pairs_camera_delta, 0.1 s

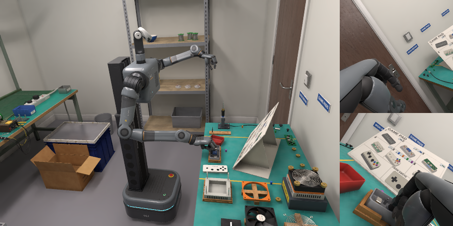R 266 228 1499, 59 75 31, 79 -45 -43, 0, tips 23 44 81, 24 49 124, 6 44 75, -13 40 67. L 351 -370 1974, 38 92 11, -74 23 63, 7, tips 16 -29 124, 25 -63 125, 6 -44 75, -13 -40 67. Base. Camera 910, -8 -90 -44

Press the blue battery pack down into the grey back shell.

R: position x=+1 y=-3 z=-8 rotation rx=+0.0 ry=-0.2 rz=+0.8 thumb thumb_x=+0 thumb_y=+0 thumb_z=+0 index index_x=+0 index_y=-3 index_z=-1 middle middle_x=+0 middle_y=+0 middle_z=+0 ring ring_x=+0 ring_y=-1 ring_z=+1 | L: position x=+2 y=+1 z=-1 rotation rx=+0.1 ry=-0.1 rz=+0.1 grip=+1 thumb thumb_x=+0 thumb_y=+0 thumb_z=+0 index index_x=+0 index_y=+1 index_z=+0 middle middle_x=+0 middle_y=+0 middle_z=+0 ring ring_x=+0 ring_y=+0 ring_z=+0 | base forward=+0 left=+0 turn_left=+0.0
